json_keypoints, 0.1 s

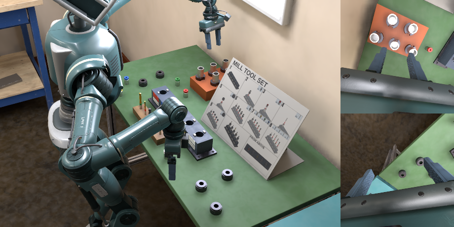R 261 -450 1029, 0 0 -100, 29 96 -1, 110. L 604 250 1033, 9 -20 -98, -90 -44 0, 46. Base. Camera 35 -1441 2014, 17 77 -61, 98 -21 0
{"right": {"points": [261.7, -449.3, 1149.3, 242.4, -512.1, 1029.7, 280.0, -387.6, 1028.9]}, "left": {"points": [592.5, 273.0, 1150.4, 574.1, 235.0, 1033.3, 633.5, 264.1, 1033.2]}, "base": [0.0, 0.0, 0.000]}

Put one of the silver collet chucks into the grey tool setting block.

{"right": {"points": [261.7, -449.4, 1149.3, 242.5, -512.2, 1029.7, 280.1, -387.7, 1029.0]}, "left": {"points": [609.8, 279.6, 1131.8, 599.1, 237.9, 1015.0, 653.6, 275.5, 1015.4]}}
